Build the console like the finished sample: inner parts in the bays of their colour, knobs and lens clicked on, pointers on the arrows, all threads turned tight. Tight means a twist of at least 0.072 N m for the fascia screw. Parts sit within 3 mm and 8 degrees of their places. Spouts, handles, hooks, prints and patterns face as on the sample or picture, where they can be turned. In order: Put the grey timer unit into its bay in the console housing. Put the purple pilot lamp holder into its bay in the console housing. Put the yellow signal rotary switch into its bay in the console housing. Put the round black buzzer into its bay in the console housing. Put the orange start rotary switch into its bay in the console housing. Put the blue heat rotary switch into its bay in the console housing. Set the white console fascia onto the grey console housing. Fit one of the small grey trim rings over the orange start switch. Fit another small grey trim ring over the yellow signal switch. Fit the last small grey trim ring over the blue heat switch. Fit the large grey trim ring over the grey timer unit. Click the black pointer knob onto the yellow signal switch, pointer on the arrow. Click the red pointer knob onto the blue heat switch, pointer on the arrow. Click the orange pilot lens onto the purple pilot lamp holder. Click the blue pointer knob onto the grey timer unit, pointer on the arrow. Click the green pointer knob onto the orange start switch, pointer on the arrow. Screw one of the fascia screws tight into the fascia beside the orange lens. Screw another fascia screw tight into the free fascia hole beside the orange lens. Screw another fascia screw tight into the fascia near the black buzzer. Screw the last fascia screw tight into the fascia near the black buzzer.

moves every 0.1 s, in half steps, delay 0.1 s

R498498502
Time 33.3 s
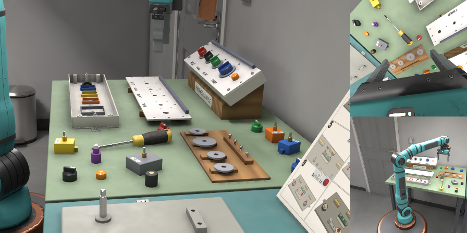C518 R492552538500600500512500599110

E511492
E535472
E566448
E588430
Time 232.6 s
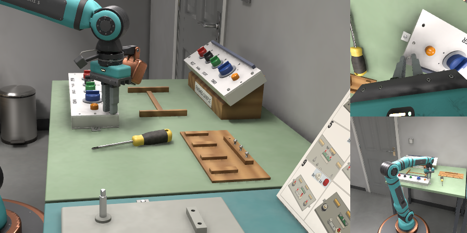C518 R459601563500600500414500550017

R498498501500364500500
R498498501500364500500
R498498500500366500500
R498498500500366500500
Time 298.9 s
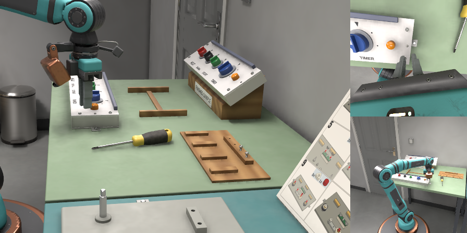C518 R447596556500600500561500421017

R633494447500388500504
R638496445502384499500
R641496444501382497500
R639496444499382498500
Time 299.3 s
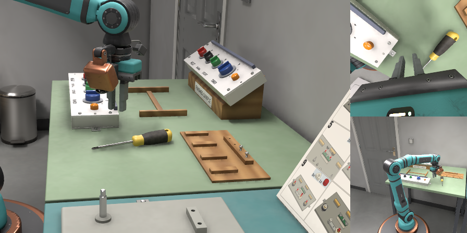C518 R471595547499600501597501476021

R639494445500380498500
R640494444500380498500
R641496445500380498500
R641496444499382497500
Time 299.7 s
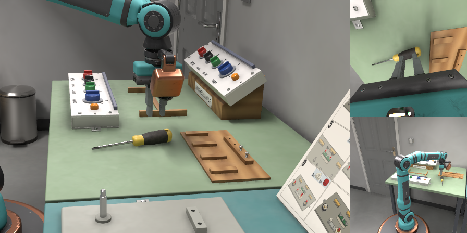C518 R496594537499600501588501547021

R639496445499384497500
R632494446500388497500
R625494451500394497500
R610496456499406498500
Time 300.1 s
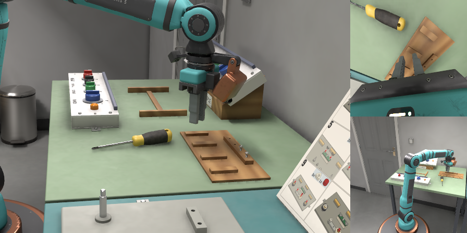C518 R520594527499600500537500593021

R595498462499418498500
R574506470500436500500
R557510478500450500500
R535514486500468500500
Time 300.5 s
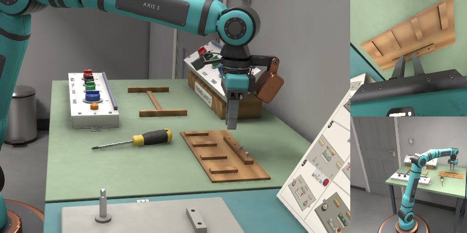C518 R536594520500600500490500599021

R519514494500482498500
R504510499
hold
hold
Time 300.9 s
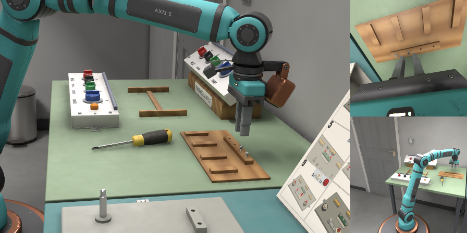C518 R540597519500600500479500598021

hold
R500506502
R500518502
R500530502
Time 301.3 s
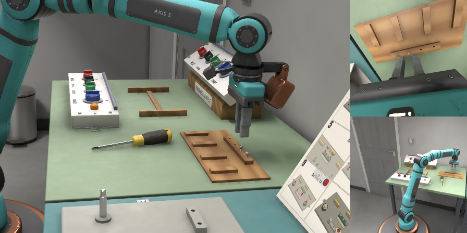C518 R540598519500600500479500598021

R500536502
R498530502
R498522502
R498510502
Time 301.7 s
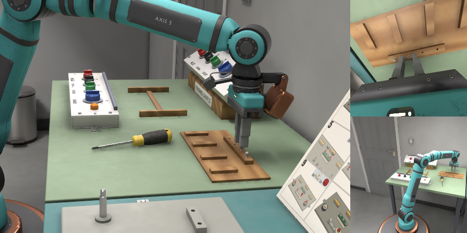C518 R540604519500600500479500598021

hold
hold
R500498502500500500479
hold
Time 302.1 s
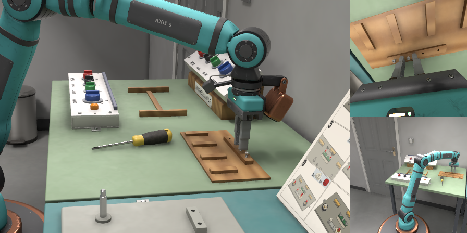C518 R540605519500600500479500598013

hold
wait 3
R498488500
R498478500
R498466502
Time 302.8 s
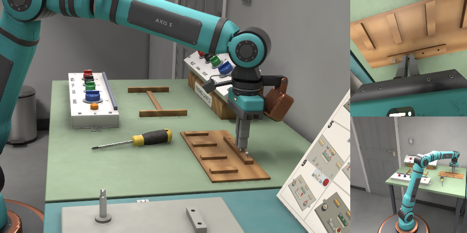C518 R540605519500600500479500598008

R497458505498498500500
R488450518498490500500
R474446535500478500500
R453456567500456500500
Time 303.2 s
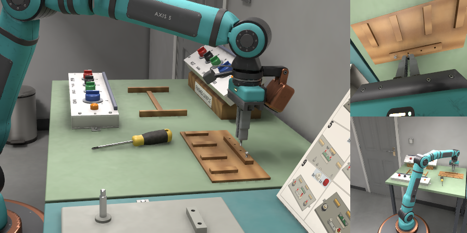C518 R539598520500600500476500597008

R434472596500438500500
R418486620500424500500
R410492630500418500500
R407494633502414501500
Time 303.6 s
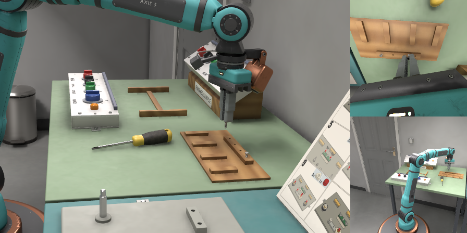C518 R528593537500600499442501581008

R408496634502412501500
R408496633501412501500
R408496633501414502500
R409496633501414502500
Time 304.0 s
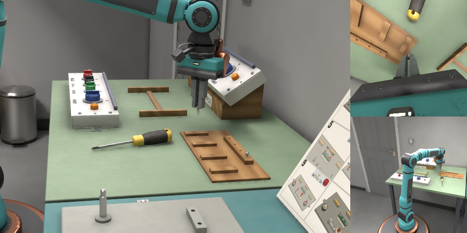C518 R512593560500600499408500540008

R408496633503414501500
R409496633502412500500
R407496632502412500500
R408496632502412500500
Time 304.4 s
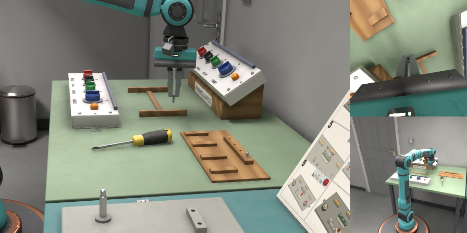C518 R496592583501600499401500488008

R408496631502414502500
R408496632501414503500
R409496634502414501500
R408494633502412501500
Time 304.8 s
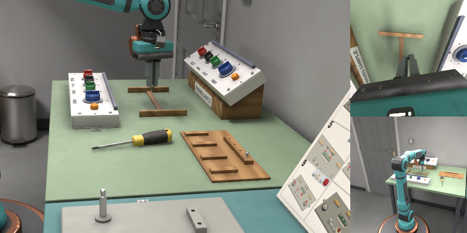C518 R481592606500600499420500440008

R408496634502412501500
R408494635501412501500
R409496633501414502500
R409496632503414501500
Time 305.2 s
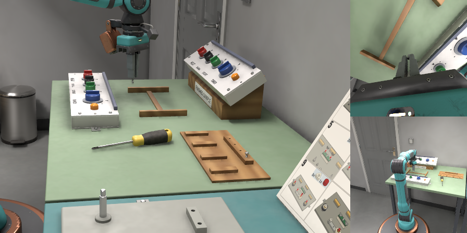C518 R465592630500600499462499408008

R407496633503414501500
R410496632502414502500
R412496628502416502500
R420496617502424502500
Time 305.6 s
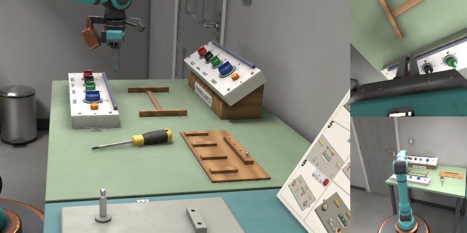C518 R449591653501600499513499401008

R429498602502434502500
R444504583502446501500
R454510565502458501500
R470516543502472501500
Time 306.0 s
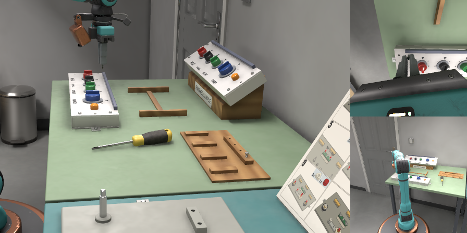C518 R437592670500600500550500414008

R484516523
R493512507500494500500
hold
hold
